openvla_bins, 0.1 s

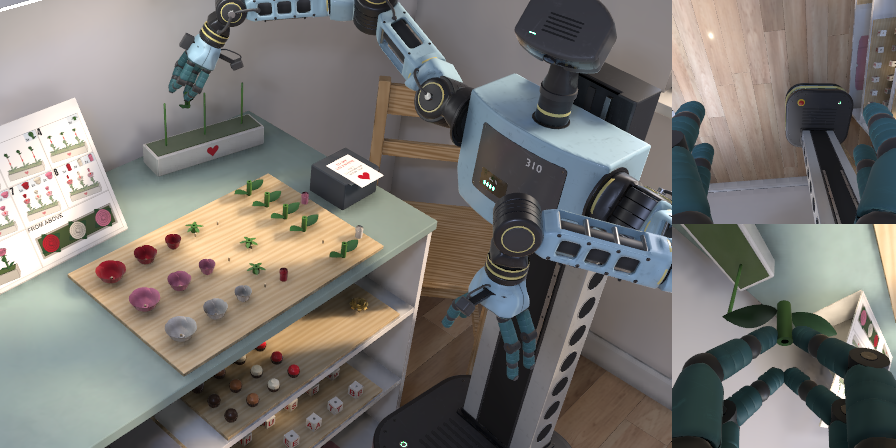R -343 -298 1944, -55 72 42, 20 60 -78, 8, tips 19 -11 131, 19 13 131, -19 7 131, -19 -7 130. L 229 175 1328, -8 79 61, -64 -50 58, 112, tips 19 66 131, 19 -66 131, -19 -66 131, -19 66 131. Base. Camera 2012, 8 -79 -61

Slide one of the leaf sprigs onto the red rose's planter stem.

120 122 134 127 139 137 0 128 128 128 128 128 128 128 128 128 128 128 128 128 128 128 128 128 128 255 128 128 128 128 128 128 128 128 128 128 128 128 128 128 128
